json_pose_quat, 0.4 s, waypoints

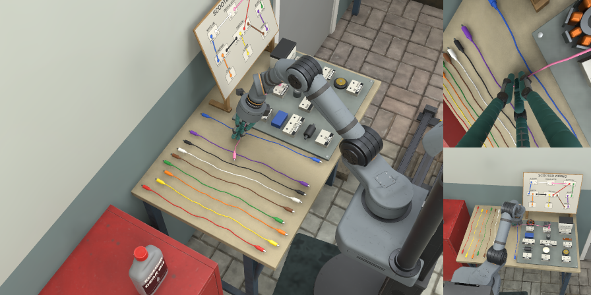R 668 -102 6, 26 22 -94, 20 -96 -18, 12. Base. Camera 3 911 1653, 34 -46 -82, -85 -52 -6
{"arm": {"position": [0.668, -0.102, 0.006], "rotation": [0.102, -0.981, -0.087, -0.142], "gripper": 0.012}, "base": [0.000, 0.000, 0.000]}

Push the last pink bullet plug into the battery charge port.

{"arm": {"position": [0.633, -0.103, 0.004], "gripper": 0.011}}
